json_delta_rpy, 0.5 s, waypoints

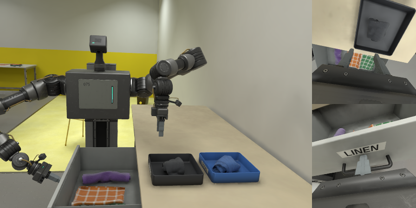R 396 -156 726, 0 87 -50, 100 0 0, 0. L 456 311 1003, 0 0 -100, 100 -1 0, 60. Base. Camera 1567 134 1385, -97 13 -22, 13 99 5

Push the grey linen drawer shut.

{"right": {"position": {"x": 0.0, "y": 31.8, "z": -3.2}}, "left": {"position": {"x": 0.0, "y": 0.4, "z": -0.8}, "rotation": {"roll": 0.1, "pitch": 0.0, "yaw": 0.0}}, "base": {"forward": 0.0, "left": 0.0, "turn_left": -0.1}}
